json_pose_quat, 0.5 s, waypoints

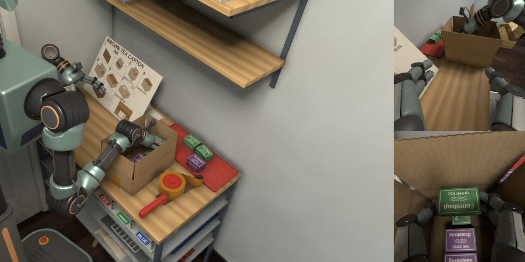R 498 -267 103, 69 -8 -72, -11 -99 0, 67, tips 0 -43 145, 12 41 146, -12 41 146. L 444 26 223, 8 -86 -50, -100 -9 0, 99, tips 0 59 146, 12 -58 147, -12 -58 147. Base. Camera -431 -835 1178, 69 29 -67, 51 -84 16
{"right": {"position": [0.498, -0.267, 0.103], "rotation": [0.023, 0.925, -0.052, 0.375], "gripper": 0.067, "thumb": [0.000, -0.043, 0.145], "index": [0.012, 0.041, 0.146], "middle": [-0.012, 0.041, 0.146]}, "left": {"position": [0.444, 0.026, 0.223], "rotation": [0.337, 0.637, -0.585, 0.371], "gripper": 0.099, "thumb": [0.000, 0.059, 0.146], "index": [0.012, -0.058, 0.147], "middle": [-0.012, -0.058, 0.147]}, "base": [0.000, 0.000, 0.000]}

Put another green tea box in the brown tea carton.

{"right": {"position": [0.500, -0.267, 0.077], "rotation": [0.022, 0.925, -0.052, 0.376], "gripper": 0.053, "thumb": [0.000, -0.041, 0.145], "index": [0.012, 0.039, 0.146], "middle": [-0.012, 0.040, 0.146]}, "left": {"rotation": [0.338, 0.637, -0.585, 0.371], "gripper": 0.100, "thumb": [0.000, 0.060, 0.145]}}
